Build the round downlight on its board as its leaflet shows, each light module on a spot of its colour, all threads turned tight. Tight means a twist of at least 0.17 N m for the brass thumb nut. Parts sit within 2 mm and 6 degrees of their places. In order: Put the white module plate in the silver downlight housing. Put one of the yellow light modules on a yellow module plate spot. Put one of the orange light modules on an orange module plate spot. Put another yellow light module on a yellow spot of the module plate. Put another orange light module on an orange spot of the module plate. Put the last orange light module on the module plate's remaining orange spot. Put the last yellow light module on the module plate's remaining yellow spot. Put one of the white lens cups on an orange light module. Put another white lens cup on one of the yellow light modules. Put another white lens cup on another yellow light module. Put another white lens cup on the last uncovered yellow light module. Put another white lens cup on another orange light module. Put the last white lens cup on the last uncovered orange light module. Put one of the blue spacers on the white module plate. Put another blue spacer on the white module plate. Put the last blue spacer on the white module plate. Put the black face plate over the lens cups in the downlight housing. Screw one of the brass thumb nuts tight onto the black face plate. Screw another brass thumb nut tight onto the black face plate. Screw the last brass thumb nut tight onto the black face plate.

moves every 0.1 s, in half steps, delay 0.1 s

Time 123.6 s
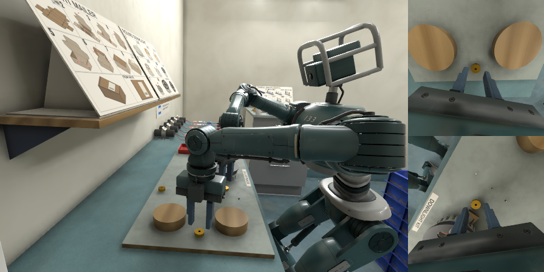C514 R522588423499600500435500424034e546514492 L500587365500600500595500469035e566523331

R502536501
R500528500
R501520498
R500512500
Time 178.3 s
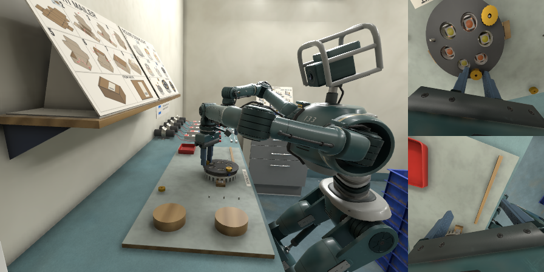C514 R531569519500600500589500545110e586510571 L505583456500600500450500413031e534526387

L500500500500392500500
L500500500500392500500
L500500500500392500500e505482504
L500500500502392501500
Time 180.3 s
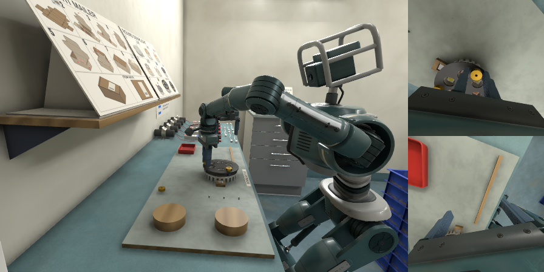C514 R531569519500600500589500545110e586510571 L505583456500600500460500592031e540509392

L500498500500392500500
L500500500500392500500
L500500500500392500500
L500500500500408500484
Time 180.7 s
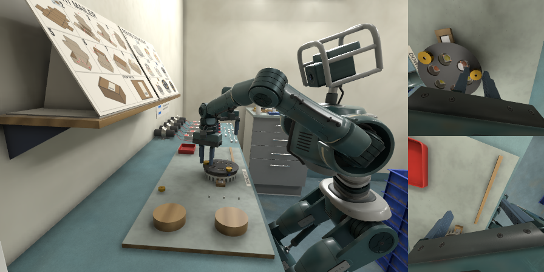C514 R531569519500600500589500545110e586510571 L505583456500600500406500534031e542504396

L500500500500482500500
L500500500500562500500
L500500500500602500500
L500500500500608500500e489518485
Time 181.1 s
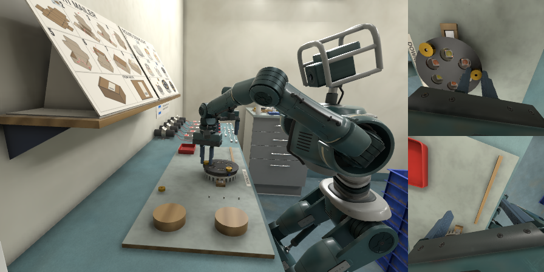C514 R531569519500600500589500545110e586510571 L505583456500600500407500538024e543503396

L500500500500608500500
L500500500498608499500
L500500500498608499500
L500500500498608499500
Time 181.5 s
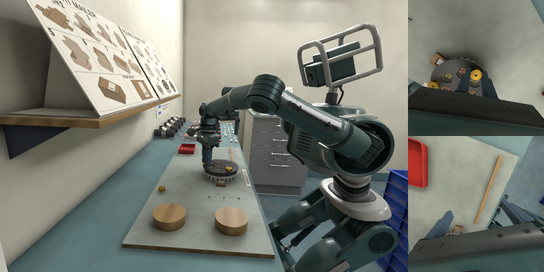C514 R531569519500600500589500545110e586510571 L505583456500600500464500593024e540508393

L500500500498608499500
L500500500500608500500
L500500500500608500500
L500500500498608499500e494514495
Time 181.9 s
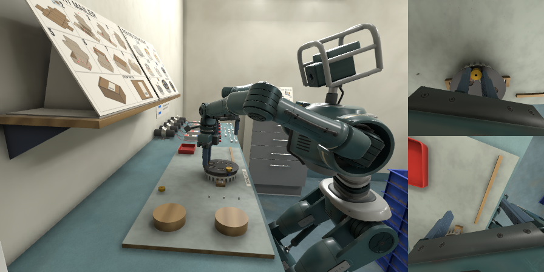C514 R531569519500600499589500545110e586510571 L505583456499600500543500590024e538513390

L500500500498608499500
L500500500498608499500
L500500500500608500500
L500500500500608500500
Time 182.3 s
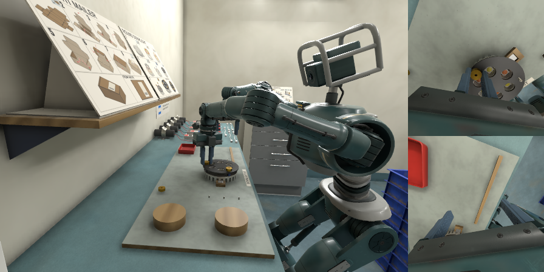C514 R531569519500600500589500545110e586510571 L505583456500600500595501530024e536517389

L500500500498608499500
L500500500498608499500e497512497
L500500500498608499500
L500500500498608499500
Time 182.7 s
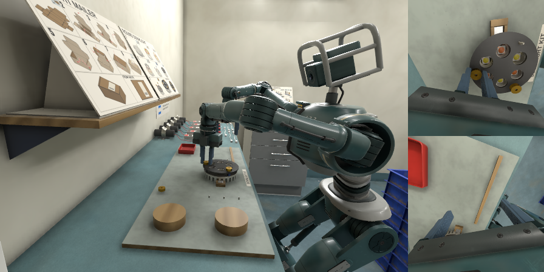C514 R531569519500600499589500545110e586510571 L505583456499600500587501451024e535520388

L500500500498608499500
L500500500498608499500
L500500500498608499500
L500500500498608499500e498508499
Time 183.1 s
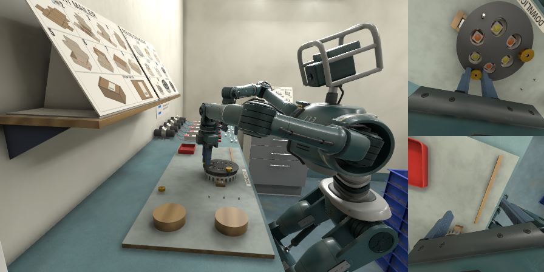C514 R531569519500600499589500545110e586510571 L505583456499600500525500403024e535524387

L500500500498608499500
L500500500498608499500
L500500500498608499500
L500500500498602499500
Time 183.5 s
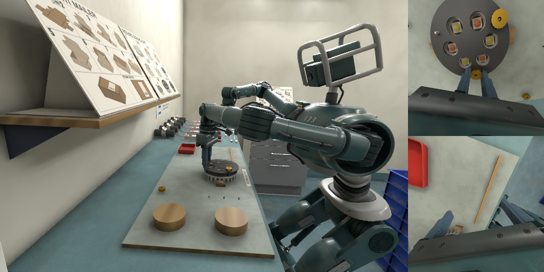C514 R531569519500600500589500545110e586510571 L505583456500600501447500415024e534526387

L500500500498564499500
hold
hold
L500500500500500500500
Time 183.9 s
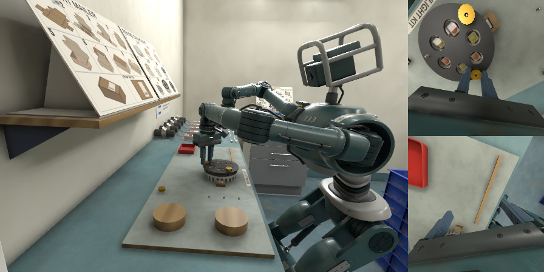C514 R531569519500600500589500545110e586510571 L505583456500600500419500442024e534528387

L500500500500494500510
L500500500500456500508
L500500500500414500500e504486498
L500500500500394503500
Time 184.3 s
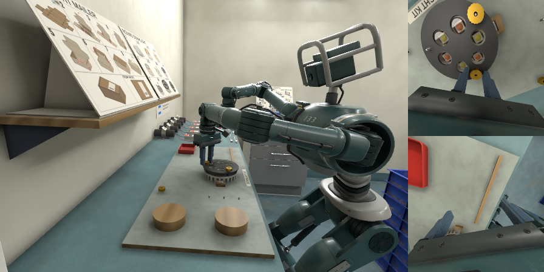C514 R531569519500600500589500545110e586510571 L505583456500600500434500425032e534528387

L500500500500392503500
L500500500500392500500
L500500500501394498500
L500500500502392501500e503484503
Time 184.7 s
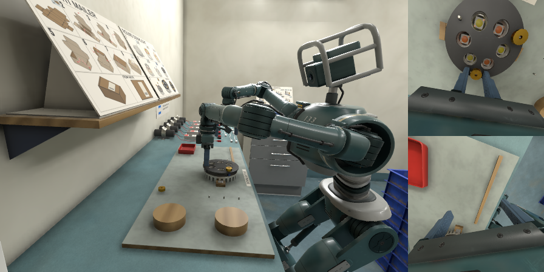C514 R531569519500600500589500545110e586510571 L505583456500600500509500400032e534525387

L501500498502392501500
L500498500502392501500
L500500500500392500500
L500500500500392500500e505482507
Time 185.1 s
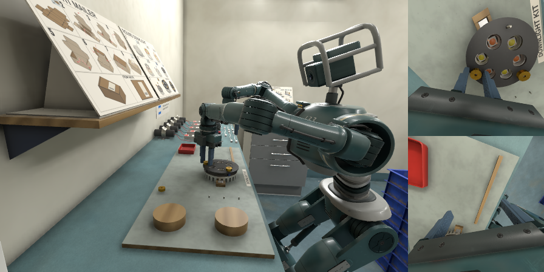C514 R531569519500600500589500545110e586510571 L505583456500600500578500438032e535522387

L500500500500392500500
L500500500502392501500
L500500500502392501500
L500500500500392500500
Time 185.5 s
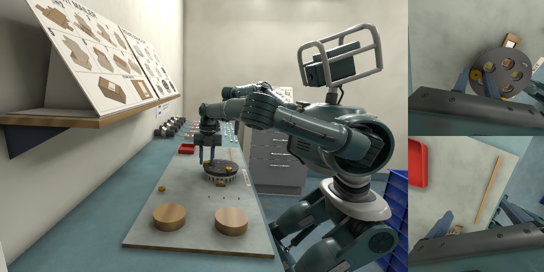C514 R531569519500600500589500545110e586510571 L505583456500600500599500515032e536519388

L500498500500392500500e508476509
L500500500502392501500
L500500500502392501500
L500500500500392500500
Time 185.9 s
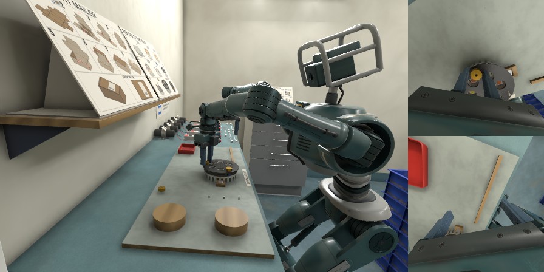C514 R531569519500600500589500545110e586510571 L505583456500600500557500582032e537514389

L500498500500392500500
L500500500500392500500
L500500500500392500500e511476515
L500500500500392500500
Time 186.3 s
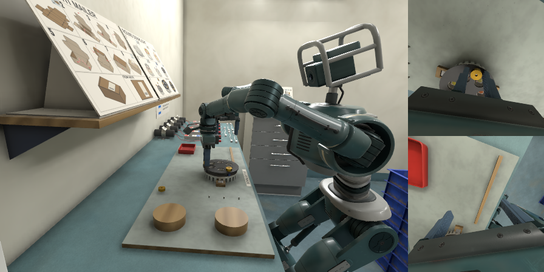C514 R531569519500600500589500545110e586510571 L505583456500600500480500598032e539511391

L500498500499394502500
L500500500500394503500
L500500500502392501500
L500500500500392500500
